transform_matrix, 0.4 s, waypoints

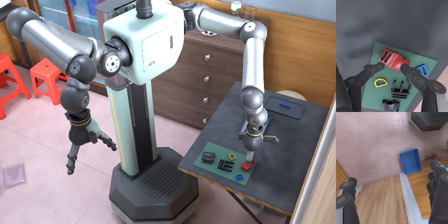R 361 -526 1136, 0 0 -100, 0 100 0, 126, tips 0 -75 145, 23 74 147, 0 74 147, -23 74 147. L 600 27 848, 0 0 -100, 47 -88 0, 28, tips 0 24 145, 23 -101 131, 0 -21 146, -23 -103 129. Base. Camera 1080 -859 1972, -55 51 -66, 71 71 -4
right matrix: -1.000 0.000 -0.002 0.361 0.000 1.000 0.003 -0.526 0.002 0.003 -1.000 1.136; gripper: 0.126; thumb: 0.000 -0.075 0.145; index: 0.023 0.074 0.147; middle: 0.000 0.074 0.147; ring: -0.023 0.074 0.147
left matrix: 0.880 0.474 0.000 0.600 0.474 -0.880 0.000 0.027 -0.001 0.000 -1.000 0.848; gripper: 0.028; thumb: 0.000 0.024 0.145; index: 0.023 -0.101 0.131; middle: 0.000 -0.021 0.146; ring: -0.023 -0.103 0.129
base: 0.000 0.000 0.000

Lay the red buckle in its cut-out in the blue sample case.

right matrix: -1.000 0.000 -0.002 0.361 0.000 1.000 0.002 -0.526 0.002 0.002 -1.000 1.136
left matrix: 0.315 0.949 -0.001 0.599 0.949 -0.315 0.001 0.024 0.001 -0.002 -1.000 0.848; gripper: 0.027; thumb: 0.000 0.023 0.145; index: 0.023 -0.104 0.128; middle: 0.000 -0.022 0.147
